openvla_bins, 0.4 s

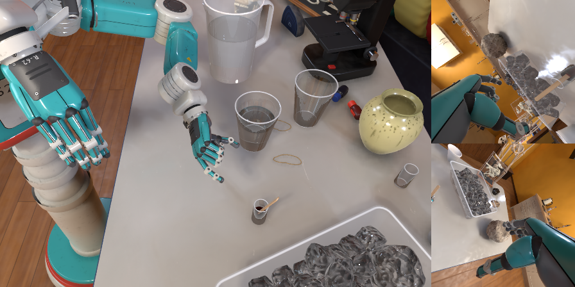R -142 -11 360, -1 64 77, 71 55 -44, 63, tips 10 -8 81, 14 69 82, 3 70 83, -8 70 80, -19 69 68. L 22 32 595, 84 52 14, 36 -74 57, 47, tips 10 8 80, 10 -69 80, 4 -29 49, -6 -26 44, -15 -26 39. Camera 638, 1 -64 -77

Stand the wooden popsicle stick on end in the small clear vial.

128 128 128 128 128 128 255 128 128 128 128 128 128 128 128 128 128 128 128 128 128 128 126 126 127 128 128 128 189 128 128 128 128 128 128 128 128 128 128 128 128 128 128 128
